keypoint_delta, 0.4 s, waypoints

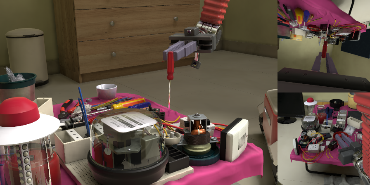R 81 147 862, -51 10 -86, 86 -2 -51, 19. Camera 307, -1 27 96, 100 3 0

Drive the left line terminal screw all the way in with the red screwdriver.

R503477507513565510506566515
